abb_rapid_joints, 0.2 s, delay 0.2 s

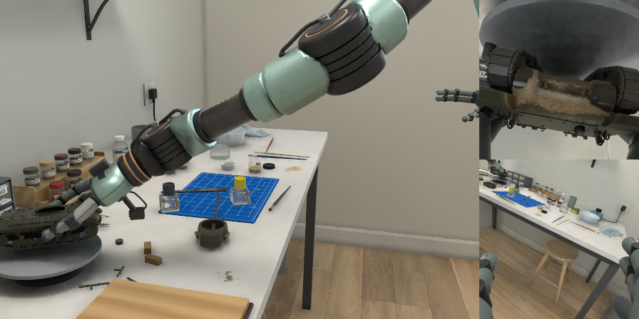R joints 12 38 52 121 -90 -38, 499 -355 899, 36 92 -15, 90 -30 33, 126, tips 0 -75 146, 12 74 147, -12 74 147. L joints -12 58 55 -3 -30 3, 348 869 834, 31 78 -54, -94 34 -4, 64, tips 0 41 145, 12 -35 146, -12 -47 147. Torso joints 743. Camera -452 976 1162, 83 -48 -28, -50 -86 0
T_ROB_R: MoveAbsJ [12.3,38.3,51.8,120.7,-89.7,-37.5], vmax, fine, tool0;
T_ROB_R: g_MoveTo 126.1;
T_ROB_R: Set_thumb [0.0,-74.9,145.6];
T_ROB_R: Set_index [11.5,73.6,146.7];
T_ROB_R: Set_middle [-11.5,73.6,146.7];
T_ROB_L: MoveAbsJ [-12.2,58.0,54.5,-2.5,-30.1,3.4], vmax, fine, tool0;
T_ROB_L: g_MoveTo 64.4;
T_ROB_L: Set_thumb [0.0,40.9,144.8];
T_ROB_L: Set_index [11.5,-34.5,146.1];
T_ROB_L: Set_middle [-11.5,-46.5,146.8];
Set_torso [743.4];

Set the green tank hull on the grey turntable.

T_ROB_R: MoveAbsJ [12.3,38.3,51.7,120.7,-89.8,-37.5], vmax, fine, tool0;
T_ROB_L: MoveAbsJ [-10.8,57.2,52.8,-3.3,-29.1,2.7], vmax, fine, tool0;
T_ROB_L: g_MoveTo 49.5;
T_ROB_L: Set_thumb [0.0,25.0,142.8];
T_ROB_L: Set_index [11.5,-21.2,143.6];
T_ROB_L: Set_middle [-11.5,-30.0,145.6];
